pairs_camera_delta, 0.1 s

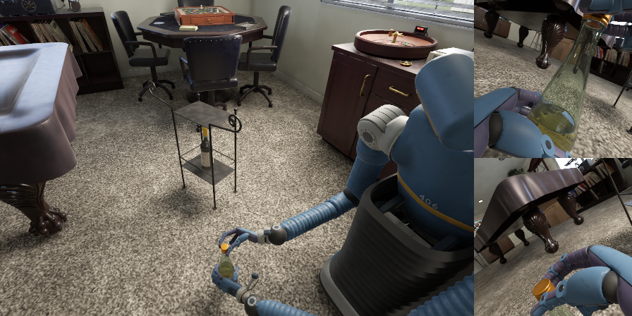R -48 393 1120, -76 53 -37, -64 -51 57, 34, tips 14 20 145, 23 69 144, 8 69 145, -9 36 58. L -39 524 1238, -7 -22 97, 99 8 9, 79, tips 13 1 146, 23 -92 144, 6 -93 144, -11 -97 139. Camera 1270, 0 -80 -60

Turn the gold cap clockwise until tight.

R: position x=+15 y=+1 z=+12 rotation rx=+2.0 ry=+4.4 rz=+1.3 grip=-2 thumb thumb_x=+0 thumb_y=+1 thumb_z=+1 index index_x=+0 index_y=+0 index_z=-1 middle middle_x=+0 middle_y=+0 middle_z=-1 ring ring_x=+0 ring_y=-1 ring_z=+0 | L: position x=-1 y=+0 z=+0 rotation rx=+0.1 ry=-0.5 rz=-0.2 grip=-2 thumb thumb_x=+0 thumb_y=-1 thumb_z=-2 index index_x=+0 index_y=+1 index_z=+0 middle middle_x=+0 middle_y=+0 middle_z=-1 ring ring_x=+0 ring_y=+0 ring_z=+0
